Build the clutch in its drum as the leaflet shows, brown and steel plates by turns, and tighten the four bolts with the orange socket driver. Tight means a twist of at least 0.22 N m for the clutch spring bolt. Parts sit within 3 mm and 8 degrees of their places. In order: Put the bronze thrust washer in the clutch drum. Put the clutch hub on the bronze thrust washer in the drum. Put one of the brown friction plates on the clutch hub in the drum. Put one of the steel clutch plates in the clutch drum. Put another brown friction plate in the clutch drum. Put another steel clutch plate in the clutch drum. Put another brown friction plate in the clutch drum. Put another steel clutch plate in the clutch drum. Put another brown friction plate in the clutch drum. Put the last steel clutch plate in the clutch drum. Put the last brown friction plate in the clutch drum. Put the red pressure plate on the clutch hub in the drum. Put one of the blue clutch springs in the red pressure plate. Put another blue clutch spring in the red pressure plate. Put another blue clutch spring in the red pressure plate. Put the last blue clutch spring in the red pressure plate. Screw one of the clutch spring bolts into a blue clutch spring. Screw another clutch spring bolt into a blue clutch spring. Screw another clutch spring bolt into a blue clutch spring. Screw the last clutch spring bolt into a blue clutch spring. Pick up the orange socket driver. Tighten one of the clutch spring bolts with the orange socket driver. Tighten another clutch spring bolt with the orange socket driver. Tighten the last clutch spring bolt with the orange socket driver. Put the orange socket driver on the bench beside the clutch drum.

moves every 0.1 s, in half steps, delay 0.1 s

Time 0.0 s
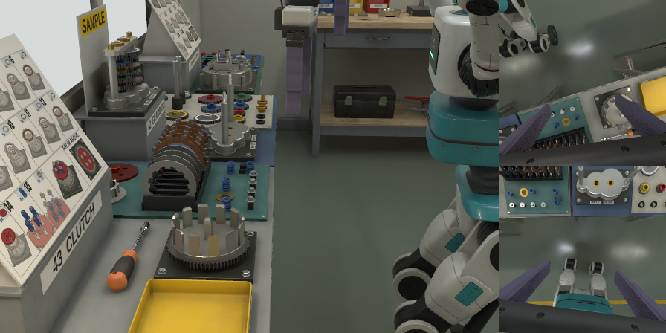C522 R554558609500600500520500598128e599508667 L522576511500600500480500402128e594521492

hold
B500500502
B500500508
B500500517
B500500526
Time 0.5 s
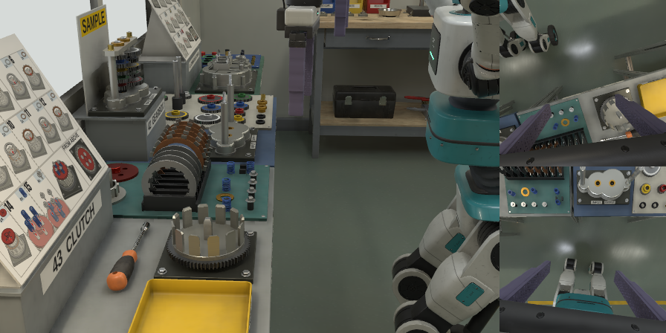C522 R554558608500600500519500598128e598508667 L523576509500600500481500402128e595521491

L502500499 B500500534
L502500499 B500500542
R500500497 B500500549
L500500497 B500500555
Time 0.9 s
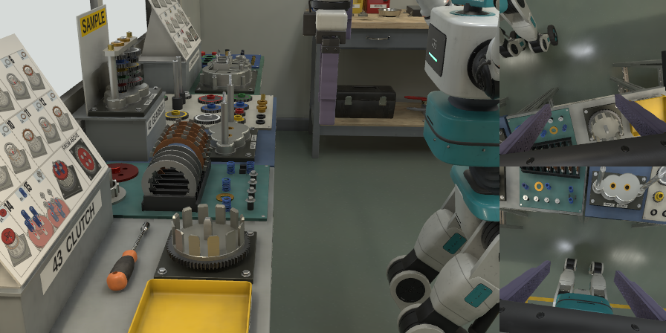C522 R554558597500600500507500600128e592508661 L535576495500600500492500400128e606521486

B500500561
L502500499 B500500567
B500500571
B500500575
